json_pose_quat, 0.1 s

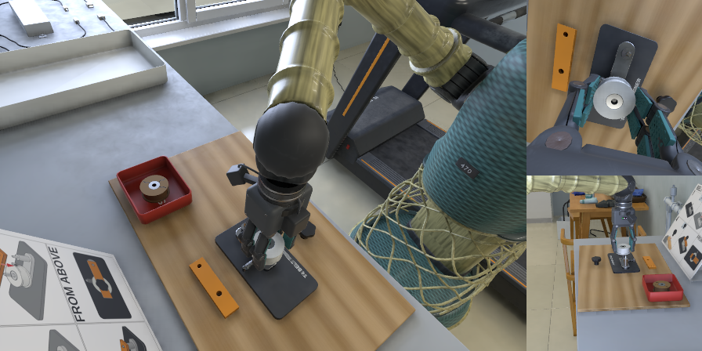R 810 35 930, 0 0 -100, -97 -24 0, 53. Camera 980 260 1397, -36 -58 -73, -90 43 10
{"arm": {"position": [0.810, 0.035, 0.930], "rotation": [0.002, 0.788, -0.615, 0.001], "gripper": 0.053}}

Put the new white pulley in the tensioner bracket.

{"arm": {"position": [0.810, 0.035, 0.925], "rotation": [0.002, 0.788, -0.616, 0.002], "gripper": 0.043}}
